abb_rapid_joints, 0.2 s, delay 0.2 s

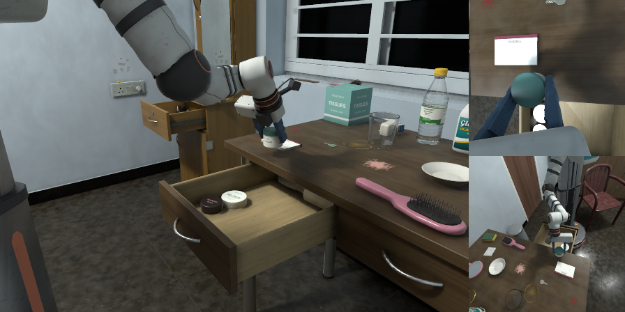R joints 0 32 85 16 -59 -149, 444 -440 800, 44 -25 -86, -49 -87 0, 54. Torso joints 816. Camera -427 -505 1079, 91 20 -36, 21 -98 -2
MoveAbsJ [-0.5,31.7,85.1,16.3,-58.5,-148.6], vmax, fine, tool0;
g_MoveTo 53.9;
Set_torso [815.7];

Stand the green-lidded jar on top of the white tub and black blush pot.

MoveAbsJ [-0.8,32.5,86.7,16.8,-59.8,-147.9], vmax, fine, tool0;
g_MoveTo 41.5;
